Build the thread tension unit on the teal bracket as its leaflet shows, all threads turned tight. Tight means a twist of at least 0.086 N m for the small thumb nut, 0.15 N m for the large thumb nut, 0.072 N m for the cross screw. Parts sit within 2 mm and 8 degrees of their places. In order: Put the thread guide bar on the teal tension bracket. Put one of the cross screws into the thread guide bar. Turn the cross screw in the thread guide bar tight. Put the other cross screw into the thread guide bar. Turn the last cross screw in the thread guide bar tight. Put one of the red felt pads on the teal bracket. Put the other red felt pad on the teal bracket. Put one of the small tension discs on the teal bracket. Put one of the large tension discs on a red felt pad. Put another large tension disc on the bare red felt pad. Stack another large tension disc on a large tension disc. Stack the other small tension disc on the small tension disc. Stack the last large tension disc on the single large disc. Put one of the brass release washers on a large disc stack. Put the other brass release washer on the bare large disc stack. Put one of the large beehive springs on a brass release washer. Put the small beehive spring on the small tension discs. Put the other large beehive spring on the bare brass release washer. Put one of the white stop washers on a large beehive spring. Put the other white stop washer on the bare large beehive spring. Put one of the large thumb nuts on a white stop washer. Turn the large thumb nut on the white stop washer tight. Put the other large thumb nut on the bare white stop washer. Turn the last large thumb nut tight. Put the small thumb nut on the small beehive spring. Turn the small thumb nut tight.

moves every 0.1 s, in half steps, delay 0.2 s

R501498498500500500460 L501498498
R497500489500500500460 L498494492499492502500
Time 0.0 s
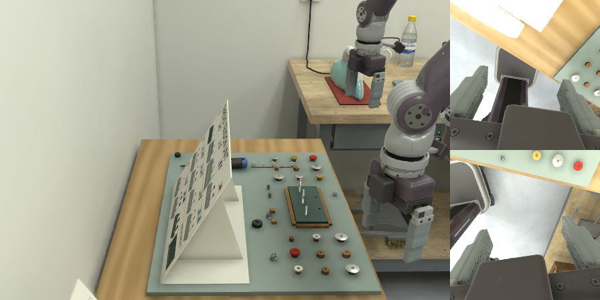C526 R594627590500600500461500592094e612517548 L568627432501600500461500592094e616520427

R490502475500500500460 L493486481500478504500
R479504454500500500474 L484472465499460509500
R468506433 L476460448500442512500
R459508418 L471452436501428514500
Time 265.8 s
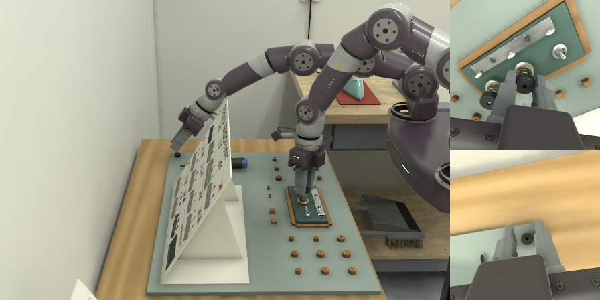C526 R461681631441581500500500600026e557605619 L553677556500600500433500425025e589563536

L503498499500612500500
L503498499498612499500
L503498499497612501500
L503498499500612500500
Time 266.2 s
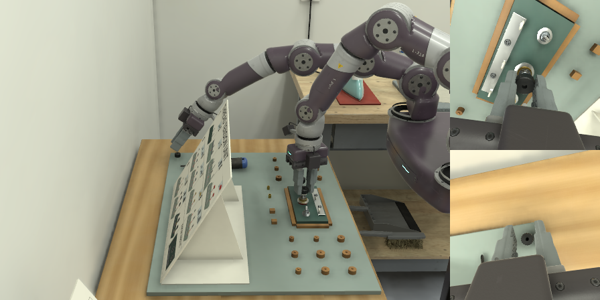C526 R461681631441581500500500600026e557605619 L553677556500600500402500481025e589563536

L503498499500614500500
L503498499498612499500
L503498499498612499500
L503498499498612499500
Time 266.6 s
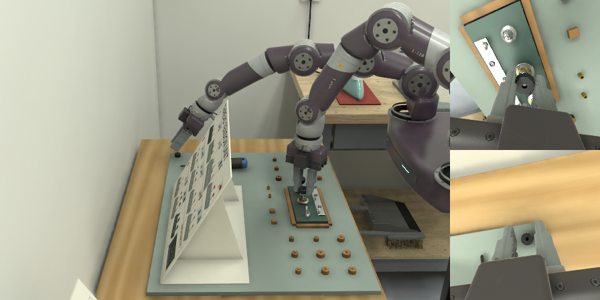C526 R461681631441581500500500600026e557605619 L553677556500600500420500561025e589563536

L503498499498614499500
L503498499498612499500
L504498498497612501500
L504498498497614501500
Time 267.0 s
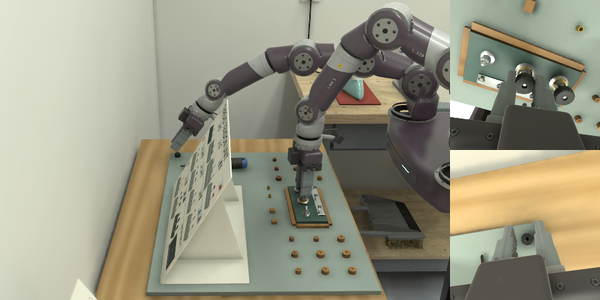C526 R461681631441581500500500600026e557605619 L553677556500600500491500600025e589563536

L504498498497614501500
L504498498496614500500
L504498498496612500500
L504498498497612501500
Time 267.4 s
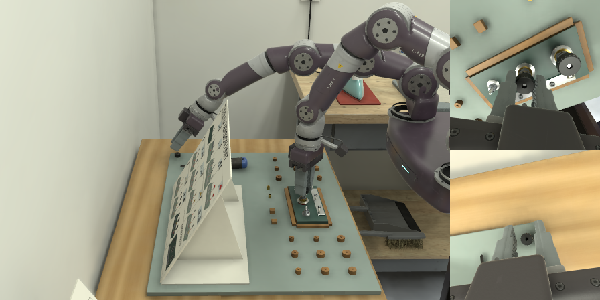C526 R461681632441581500500500600026e557605619 L553677556499600501568500573025e589563535

L504498498498614499500
L504498498498614499500
L504498498497614501500
L504498498497612501500
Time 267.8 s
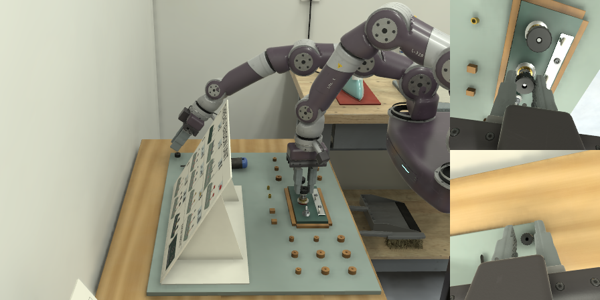C526 R461681632441581500500500600026e557605619 L553677556500600500600500498025e589563536

L504498498498612499500
L504498498498614499500
L501498498498614499500
L501498498498612499500
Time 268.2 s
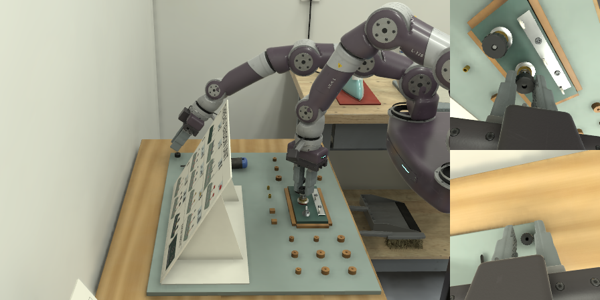C526 R461681631441581500500500600026e557605619 L553677556500600500557500418025e589563536

L501498498498612499500
L501498498498606499510
L503498499500568500507
hold
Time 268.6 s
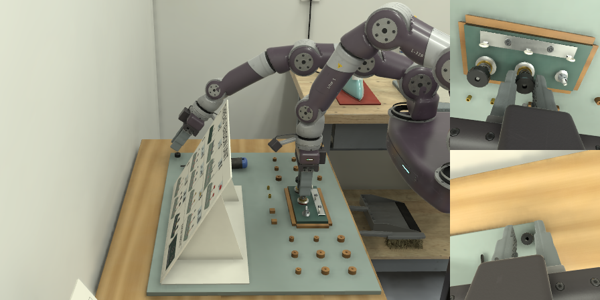C526 R461681631441581500500500600026e557605619 L553677556500600500488500401025e589563536

hold
hold
hold
L501498498500454500500
L501498498500408500500
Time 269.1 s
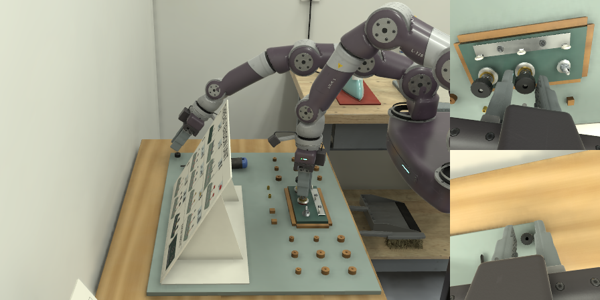C526 R461681632441581500500500600026e557605619 L553677556500600500469500405032e589563536

L502500497502388501500
L502500497502386501500
L501498498500386500500
L501498498500388500500
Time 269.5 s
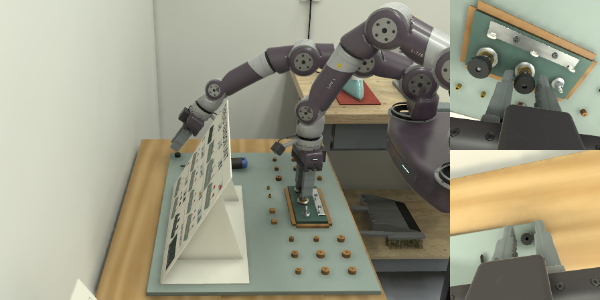C526 R461681632441581500500500600026e557605619 L553678556500600500533500406032e589563536

L503498499500388500500
L503498499502388501500
L503498499502386501500
L501498498502386501500
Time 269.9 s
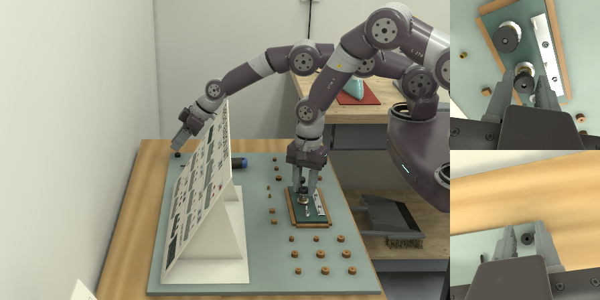C526 R461681632441581500500500600026e557605619 L553677556500600500595500470032e589563536

L501498498500388500500
L501498498500388500500
L503498499502388501500
L503498499502388501500
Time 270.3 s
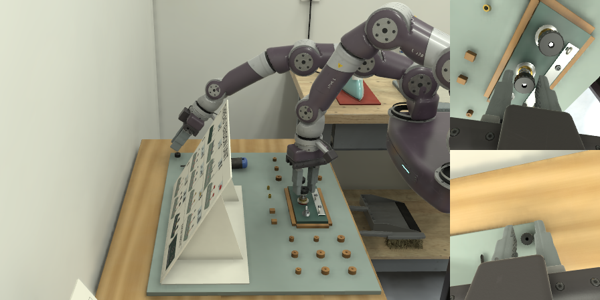C526 R461681632441581500500500600026e557605619 L553677556500600499591500542032e589563536

L503498499502386501500
L501500498502386501500
L501500498502388501500
L501498498503386499500
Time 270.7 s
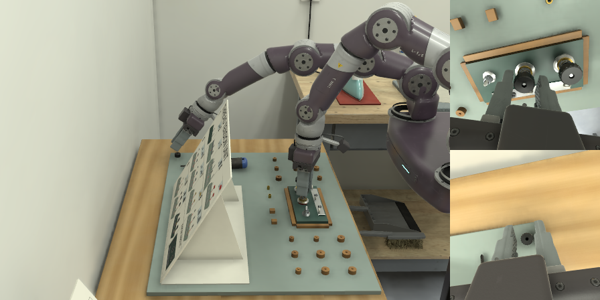C526 R461681632441581500500500600026e557605619 L553677556499600499529501596032e589563536

L503498499503388499500
L503498499502388501500
L502498497502388501500
L502498497502388501500
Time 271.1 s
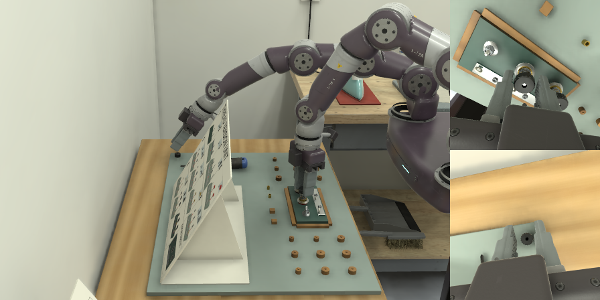C526 R461681632441581500500500600026e557605619 L553677556500600500448500586032e589563536

L501498498502388501500
L503498499502386501500
L503498499500388500500
L501500498500388500500
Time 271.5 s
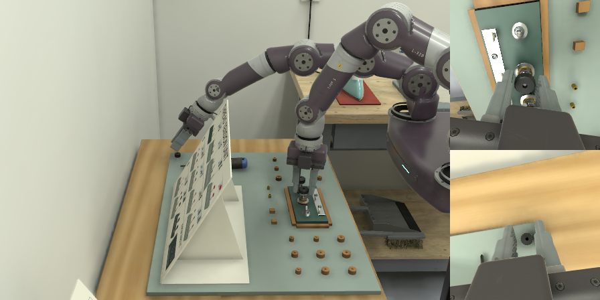C526 R461681632441581500500500600026e557605619 L553677556500600500402500519032e589563536

L501500498502388501500
L501498498502394501500
L504498498502434501500
L503498499500476500500
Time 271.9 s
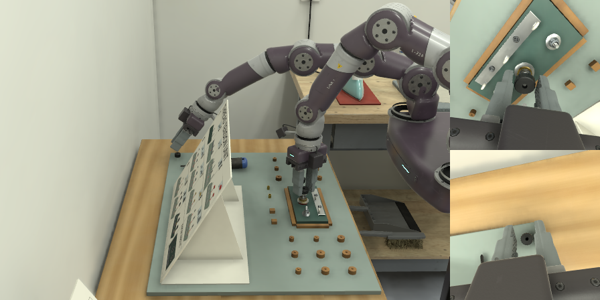C526 R461681632441581500500500600026e557605619 L553677556500600500420500440032e589564536

hold
L501498498500500500486
hold
hold
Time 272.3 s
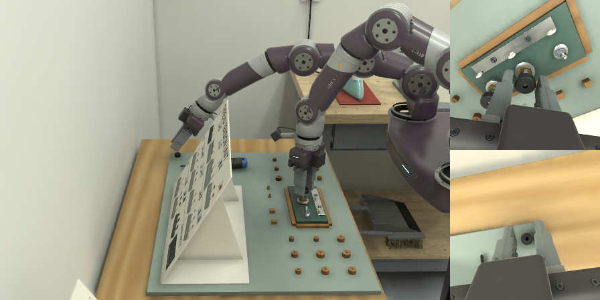C526 R461681632441581500500500600026e557605619 L553677556500600500433500425031e589564536

hold
hold
L504498498500500500490
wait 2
L504498498499548502500
L504500498499594502500
L504500498498612499500
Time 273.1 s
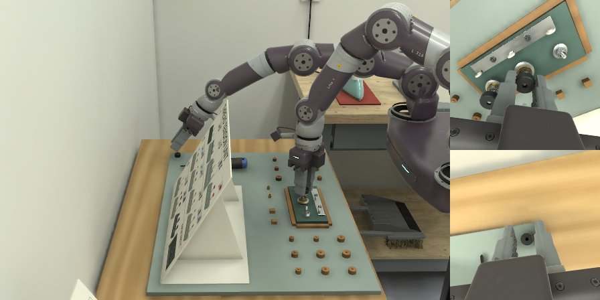C526 R461681632441581500500500600026e557605619 L553677556500600500431500428025e589563536

L504498498498614499500
L504498498498614499500
L504500498498612499500
L502500497497612501500
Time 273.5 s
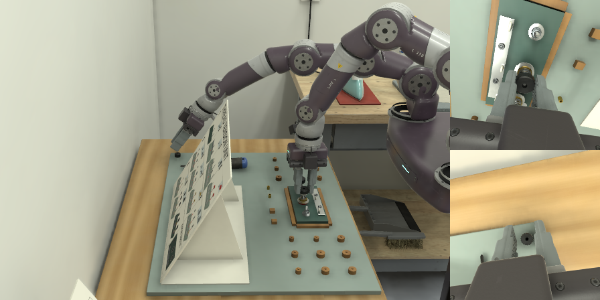C526 R461681632441581500500500600026e557605619 L553677556500600500400500502025e589563536

L502500497498614499500
L501498498498614499500
L501498498498612499500
L501498498498612499500
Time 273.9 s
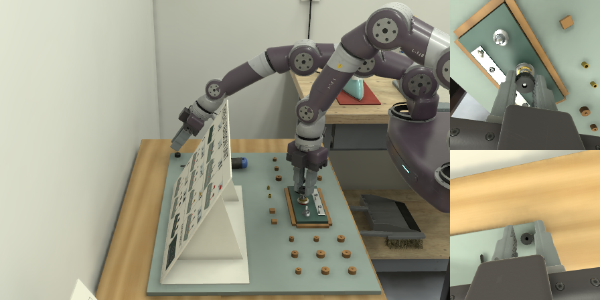C526 R461681632441581500500500600026e557605619 L553677556500600500435500576025e589563536

L501498498497612501500
L501500498497614501500
L501500498497614501500
L501498498497612501500
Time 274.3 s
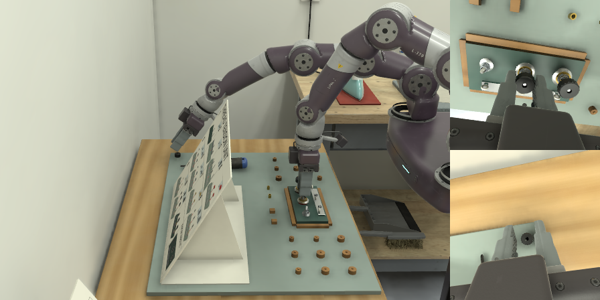C526 R461681631441581500500500600026e557605619 L553677556500600500512500599025e589563536

L501498498497612501500
L503498499497612501500
L503498499497614501500
L503498499497614501500
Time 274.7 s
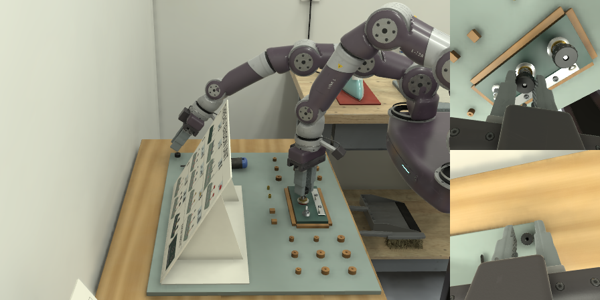C526 R461681631441581500500500600026e557605619 L553677556500600500582500557025e589563536

L503498499499612502500
L503498499500612500500
L503498499498614499500
L503498499497612501500
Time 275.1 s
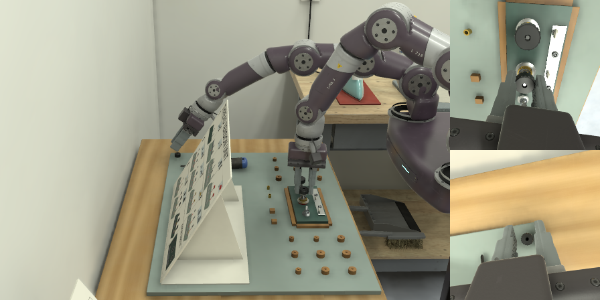C526 R461681631441581500500500600026e557605619 L553677556500600500597500478025e589563536

L503498499498612499500
L503498499500612500500
L503500499500612500500
L503498499498614499500
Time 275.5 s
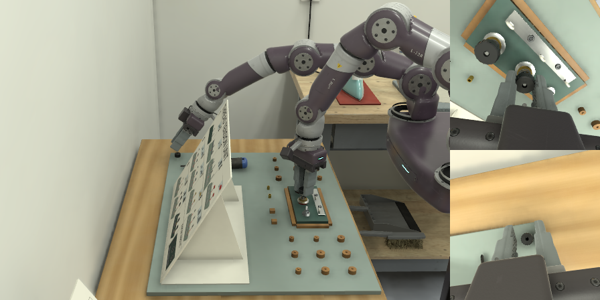C526 R461681631441581500500500600026e557605619 L553678556500600500549500413025e589563536

L503498499498606499510
L503498499500566500507
L504500498500524500500
L502500497
